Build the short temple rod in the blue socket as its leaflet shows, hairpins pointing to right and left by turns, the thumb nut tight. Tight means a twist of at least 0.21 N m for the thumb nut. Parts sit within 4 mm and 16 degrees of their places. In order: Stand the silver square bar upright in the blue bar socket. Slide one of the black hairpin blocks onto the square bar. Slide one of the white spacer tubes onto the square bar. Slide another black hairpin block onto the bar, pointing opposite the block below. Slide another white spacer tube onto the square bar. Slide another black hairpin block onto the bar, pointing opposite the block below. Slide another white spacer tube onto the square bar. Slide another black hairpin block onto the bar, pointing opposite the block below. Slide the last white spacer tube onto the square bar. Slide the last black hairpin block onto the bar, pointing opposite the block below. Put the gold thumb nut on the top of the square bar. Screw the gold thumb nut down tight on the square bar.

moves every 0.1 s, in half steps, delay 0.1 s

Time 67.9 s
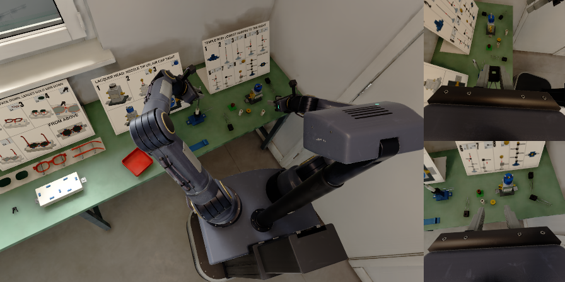C563 R601750431469574559589501546042e687682366 L515730418561571536550500414021e479651328

B504486500
hold
hold
hold
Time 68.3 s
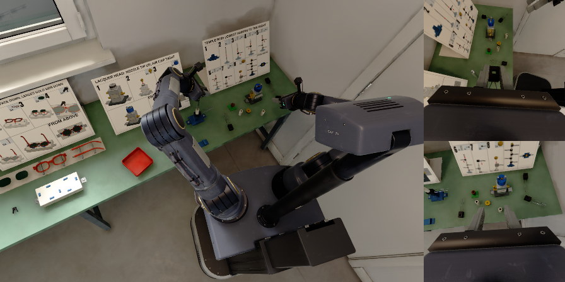C563 R603749432469574559589500546042e690682368 L517730420561570536551500414021e482651330

hold
hold
hold
hold
L492502514
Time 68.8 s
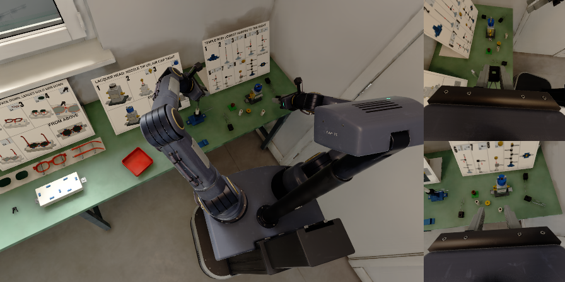C563 R604749432469574559589500546042e690682368 L517730420561571536550500414021e482651330

L485506533
L481508546
L481508548500502500500
L482512540
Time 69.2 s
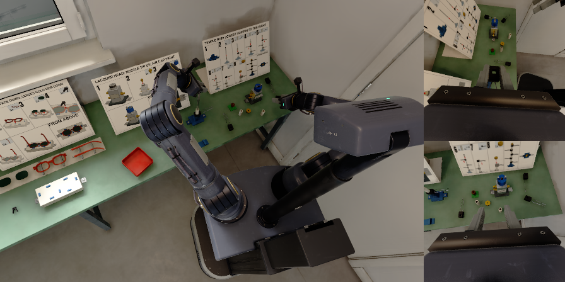C563 R604749432469574559589500546042e690682368 L514731428561571535550500413021e480655337

L486516529
L492516514
L497514503
L499508497
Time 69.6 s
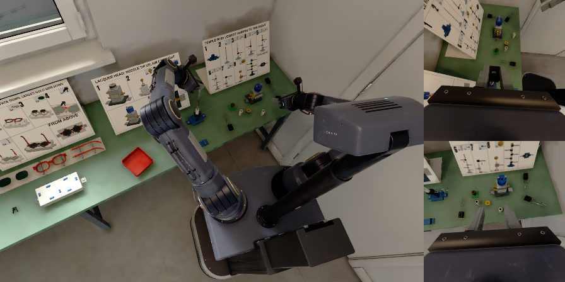C563 R604749432469574559589500546042e690682368 L512735433562571535550500413021e479658342

hold
hold
hold
L501512498
L501528498
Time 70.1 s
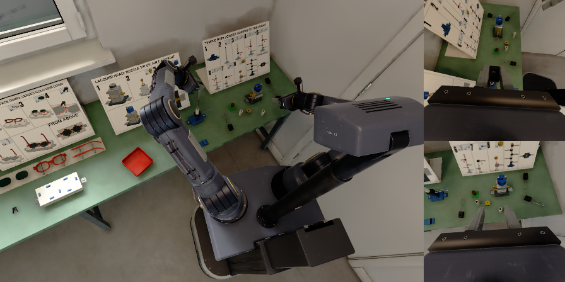C563 R604749432469574559589500546042e690682368 L512736433561571535550500413021e479659342

L501540498
L499546497
L499560497
L499574497
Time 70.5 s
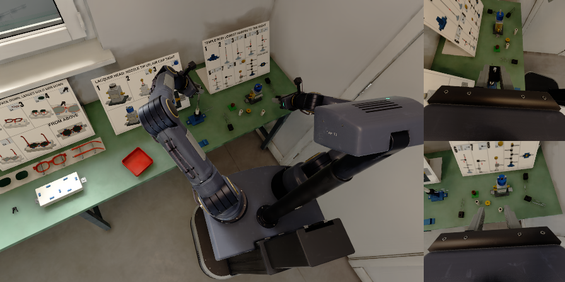C563 R604749432469574559589500546042e690682368 L512748433562571535550500413021e477663345

L501582498
L499584497
L501584498
L499584497
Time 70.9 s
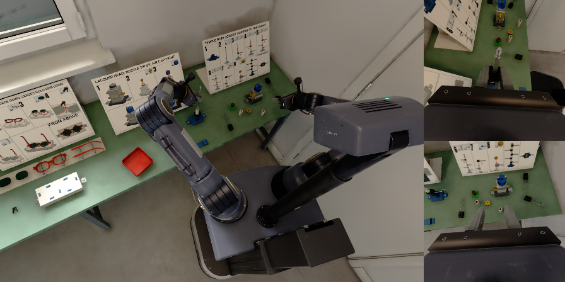C563 R604749432469574559589500546042e690682368 L512763433562570535550500413021e473673351

L499578497
L499568497
L500550500e484542513
L500532500502500501519e488530508
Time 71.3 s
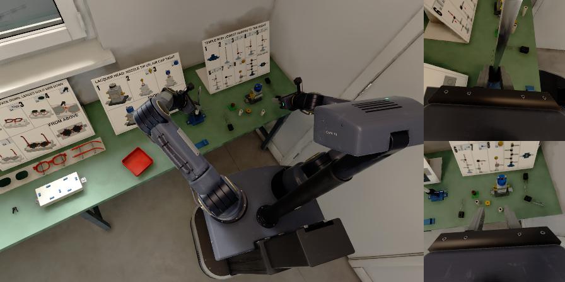C563 R604749432469574559589500546042e690682368 L512779433562571535550500413021e469682355

L499516497
L501504496500500500500
hold
L500498500
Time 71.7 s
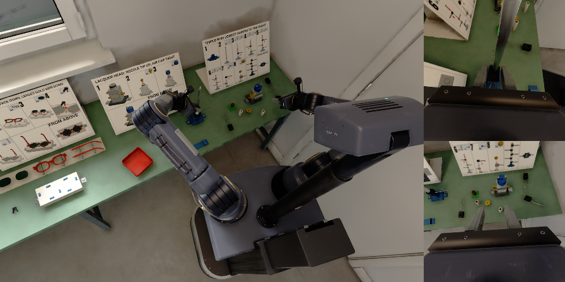C563 R604749432469574559589500546042e690682368 L512780432562570535549500413040e469684356

hold
hold
hold
L486486488
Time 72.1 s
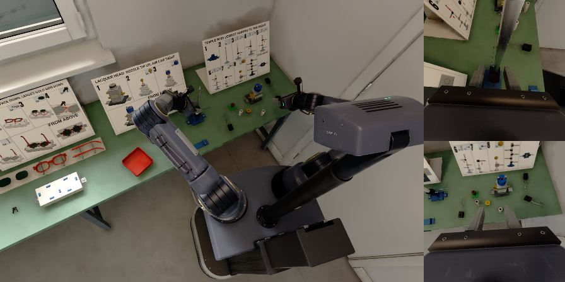C563 R604749432469574559589500546042e690682368 L512780433562571535550500413040e469684356

L470476477
L470470458500496500500
L485474442500492500500
L515484424500488500500
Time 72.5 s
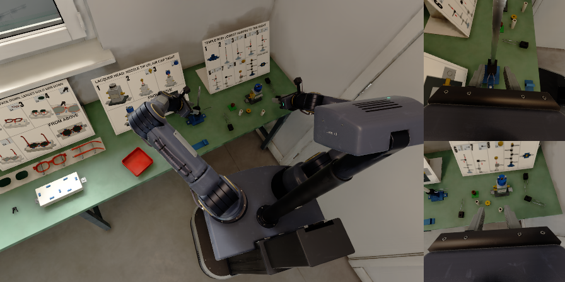C563 R604749432469574559589500546042e690682368 L507775425561571537552500415040e466678348

L543496416500484500500
L569506424500480500500
L583512449500478500500
L590520491500478500500
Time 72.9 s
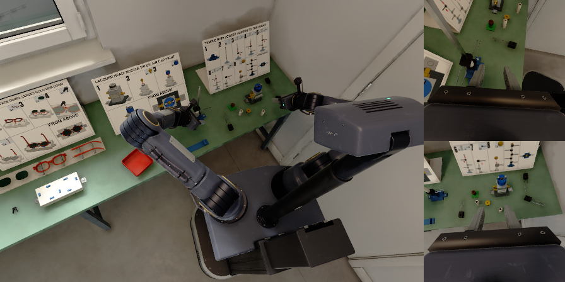C563 R604749432469574559589500546042e690682368 L519776411555571545563500422040e463675340

L591526526500480500500
L592530550500482500500
L589530557500482500500
L590530560500482500500
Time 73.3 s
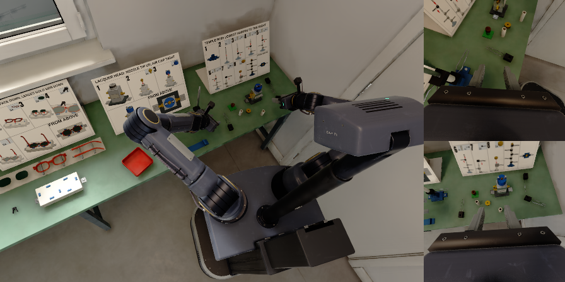C563 R604749432469574559589500546042e690682368 L538782420548571552573500432040e464688353

L586528560500482500500e544564578
L588528559500482500500e557564579
L586528558502480501500e563560573
L583526557502482501500e568558566
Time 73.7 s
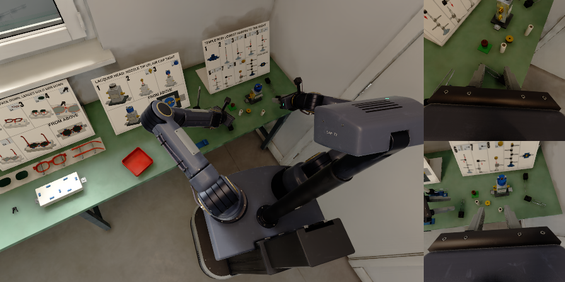C563 R604749432469574559589500546042e690682368 L556788432541571557581500442040e475701369

L575524554503484499500e570550556
L560518544501488498500e560542544
L541514527500490500500e543528528
L520504515e524512514
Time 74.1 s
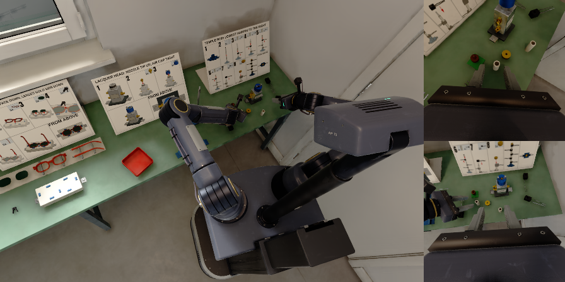C563 R604749432469574559589500546042e690682368 L569792441536571561586500449040e487709378

Le509506506
hold
hold
L499502497
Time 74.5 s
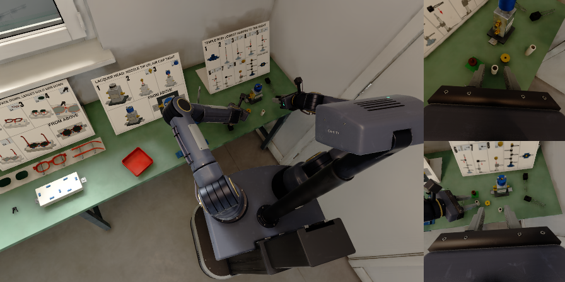C563 R604750432469574559589500546042e690682369 L569793442535571561587500450040e488710379

hold
L503506503
L508520512
L513532516503500499500
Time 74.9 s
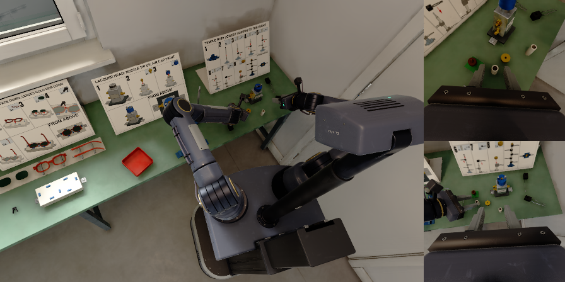C563 R604749432469574559589500546042e690682369 L570795443535571561587500450040e490711379

L510536513
L506534507
L501530503
L500520500
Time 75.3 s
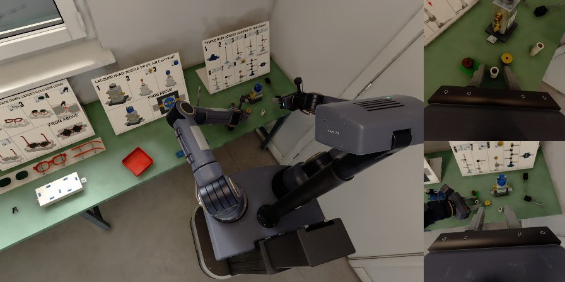C563 R604749432469574559589500546042e690682369 L572802445535570562587500450040e492719380

hold
L499500497
hold
L499498497500500500460
hold
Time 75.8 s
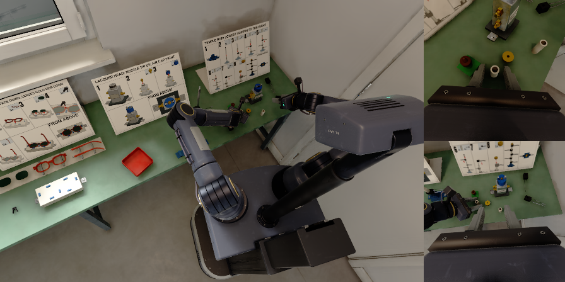C563 R604749432469574559589500546042e690682369 L572804445535570562587500450040e492720380

hold
hold
hold
hold
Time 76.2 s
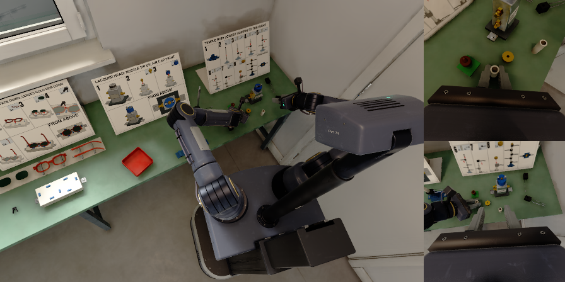C563 R604749432469574559589500546042e690682369 L572804445535570562587500450015e492720380

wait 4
L496498499
hold
hold
hold
L498476495
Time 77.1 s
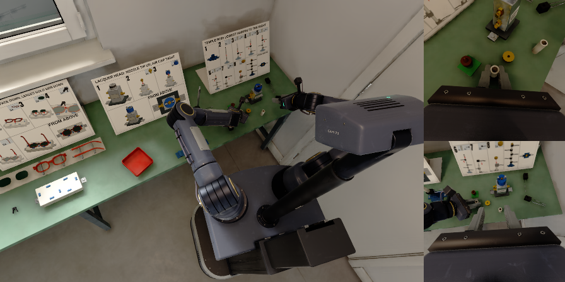C563 R604749432469574559589500546042e690682369 L572804445535570562587500450015e491720380

L493452491
L476430484500494500500
L457422478500490500500
L440416474500486500500
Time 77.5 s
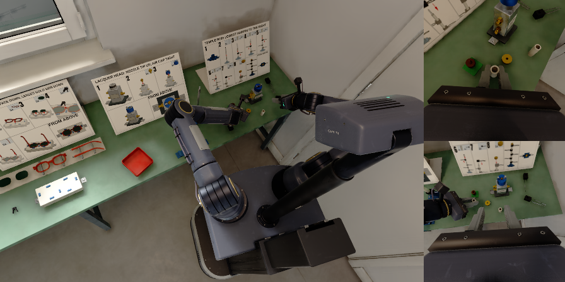C563 R604750432469574559589500546042e690682368 L569793443534570563588500452015e487709378

L428416471500484500500
L425416468500482500500
L424418469500480500500
L422418469500480500500
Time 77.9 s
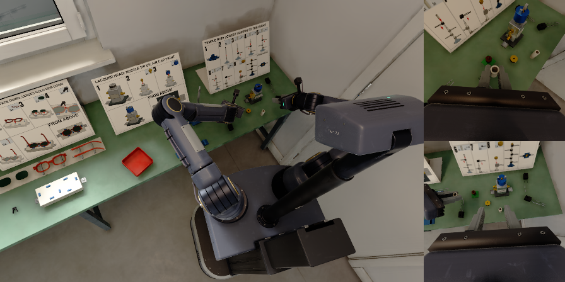C563 R604749432469574559589500546042e690682369 L555777437526570566593500463015e477694368

L422418469500480500500
L425418468500482500500
L427418468500482500500
L424418469500482500500
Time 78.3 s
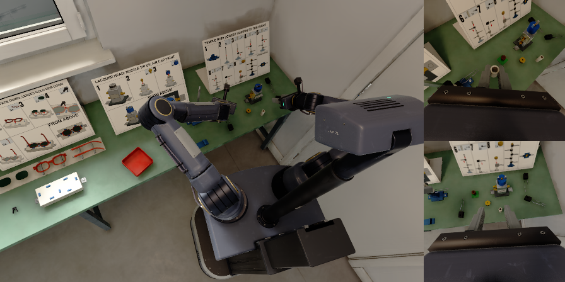C563 R604749432469574559589500546042e690682369 L539760431517570569597500475015e471677353

L422416469500482500500
L425418468500482500500
L425418468500480500500
L428422469500482500500
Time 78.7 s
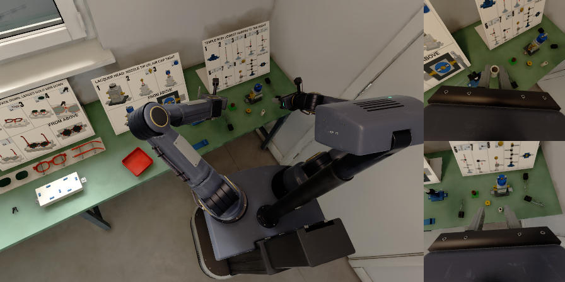C563 R604749432469574559589500546042e690682369 L524743425508570571599500488015e472658333

L433428473500484500500e531444407
L448444479500488500500
L464460483500490500500
L482478491
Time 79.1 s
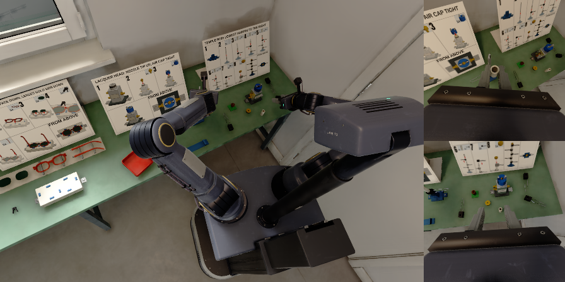C563 R604749432469574559589500546042e690682368 L511730420501570571600500499015e478649318

hold
hold
hold
hold
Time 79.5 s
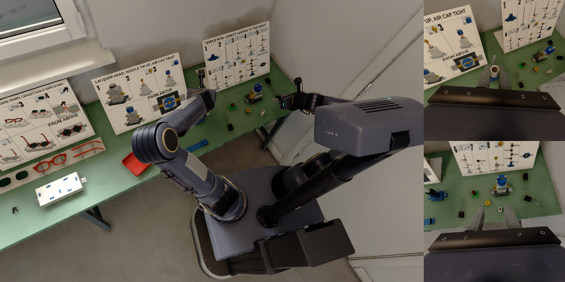C563 R604749432469574559589500546042e690682368 L510728419500570571600500500015e479649317

L499504519
L499506540
L500508554
L500508554
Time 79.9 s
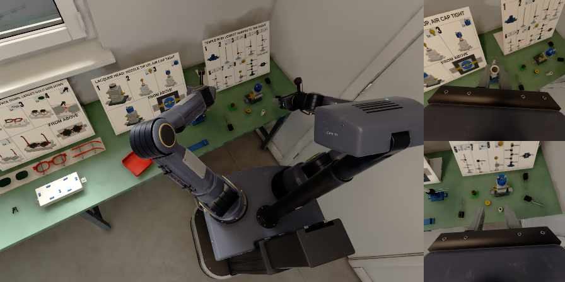C563 R604749432469574559589500546042e690682368 L510730426500570571600500500015e476653324

L500512543
L500516528
L499518513
L500520504
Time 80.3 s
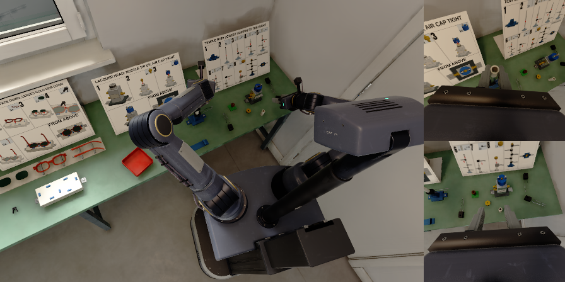C563 R604749432469574559589500546042e690682368 L510733433500570571600500500015e474657331

L501528498
L500536496
L499548497
L499558497e477542530
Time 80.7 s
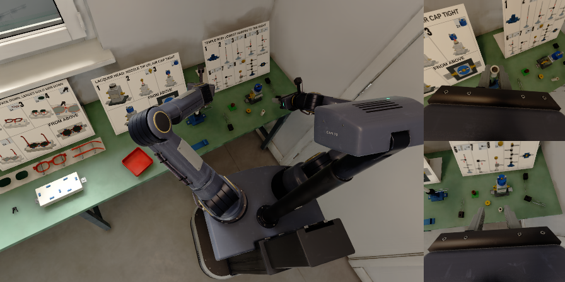C563 R604749432469574559589500546042e690682368 L510742434500570571600500500015e472660335

L501574498
L501584498
L501588498
L501588498
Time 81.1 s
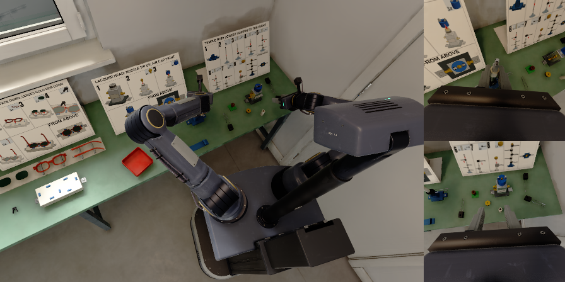C563 R604749432469574559589500546042e690682368 L510757434500570571600500500015e466673343

L501582498
L499574497
L499556497
L501536498500500500520
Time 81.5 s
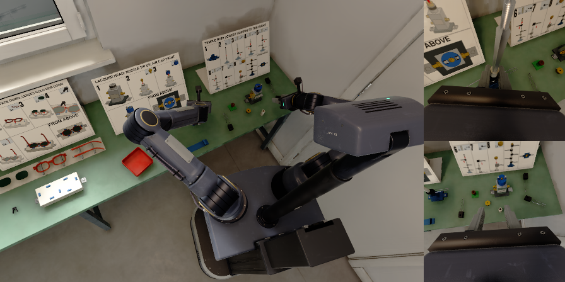C563 R604749432469574559589500546042e690682368 L510772434500570571600500500015e462687349

L501516498
L499504497
L499500497
hold
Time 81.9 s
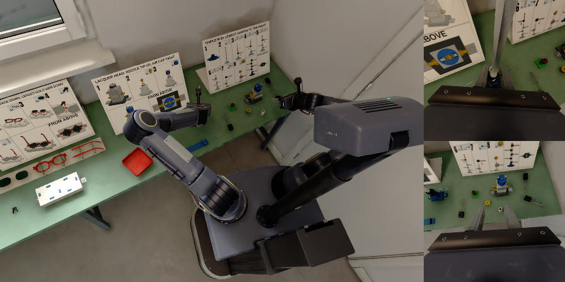C563 R604749432469574559589500546042e690682368 L510775434500570571600500500035e461689349

hold
hold
hold
hold
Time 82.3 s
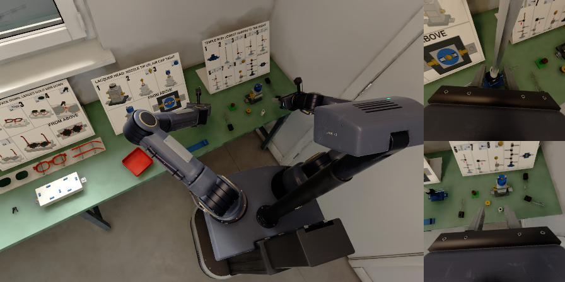C563 R604749432469574559589500546042e690682368 L510775434500570571600500500035e461689349

R501500503 L500496496
R505512519 L500488483
R510526541502502501504 L499480465
R512542565502504501500 L495470453
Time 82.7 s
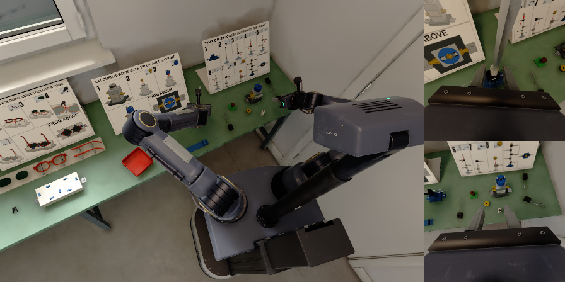C563 R605752437470574560589500545042e690685370 L510773430500570571600500500035e461687347

R516554584504504501500e498566547 L490462444500500500505
R518560594504504501497e496574548 L473454439498498499500
R521562597504504501500e490572546 L460446434496496499504
R519560596504506501500e485562543 L448444432496496500500
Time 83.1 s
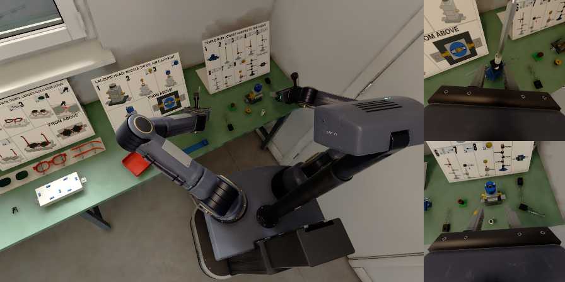C563 R608764455471573562590500543046e689698380 L505764418499571570600500502040e460675334

R521562597504506501508e478564545 L448444432496496500500
R521562597504506500500e474562543 L450446437496496500500
R522562600e467560545 L454450443496496500503
R521560599504504501500 L466462456496496499500
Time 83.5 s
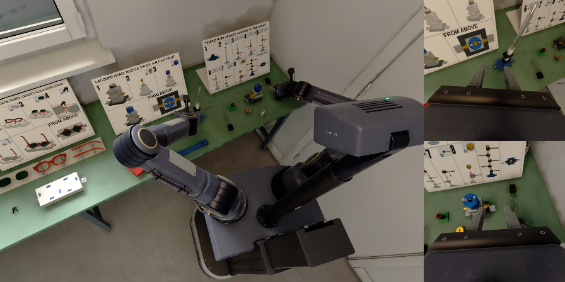C563 R612778475473572564592500540044e684710389 L495753406497573568600500504039e468657315

R521560599504506501500 L476474469
R519560596504506501500 L487486484
R516554588504504501500
R515542571504504501500 L499500497
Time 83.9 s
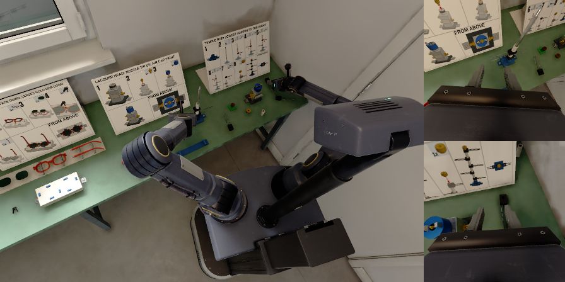C563 R616792497474570566593500536044e674720397 L492750402497574567600499506042e474651310

R511526548
R507510525
hold
hold
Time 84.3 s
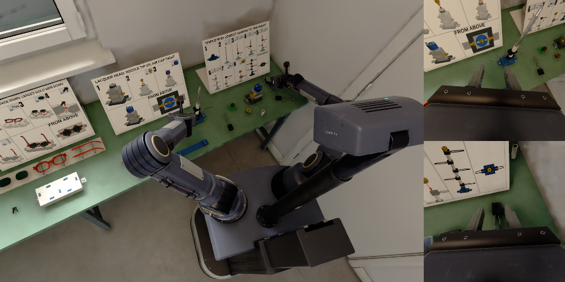C563 R617794502474570567593500536044e670724400 L492750402497574567600499506042e474652310

hold
hold
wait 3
R494510515
R491524529
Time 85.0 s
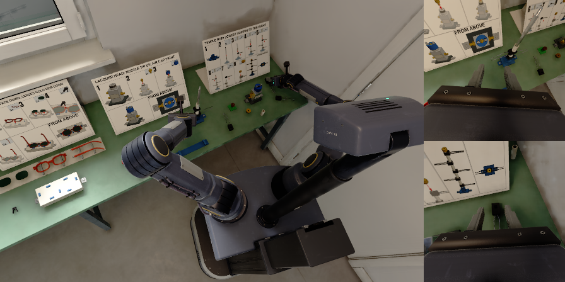C563 R617795503474569567593500536044e669725401 L492750402497574567600499506042e474652310

R489534532
R493536527501500498500
R496534516
R499528504
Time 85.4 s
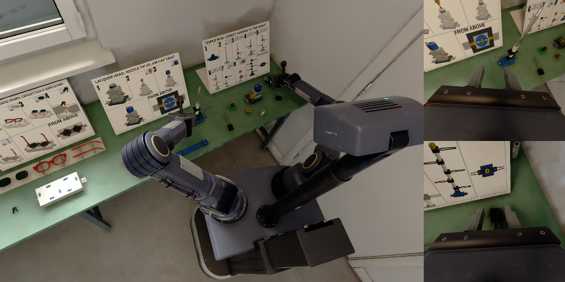C563 R615802509474570567593500536044e662732404 L492750402497574567600499506042e474652310

R501514498
hold
hold
R499498497500500500460
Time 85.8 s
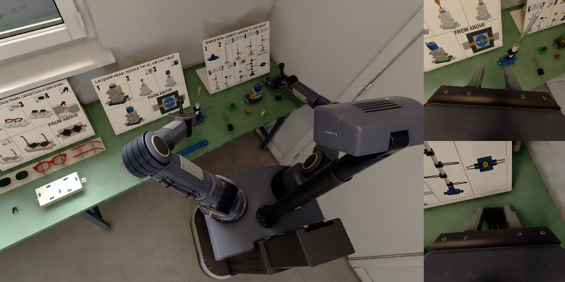C563 R615805509475570567593500536044e661734404 L492750402497574567600499506042e474652310

R499498497500500500460
R499498497500500500460
hold
R501498498502500501466
hold
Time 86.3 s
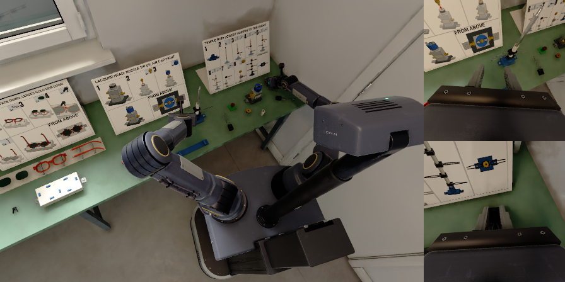C563 R615805509475569567593500536021e661734404 L492750402497574567600499506042e474652310

R501498498500500500500
hold
hold
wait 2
R500474496
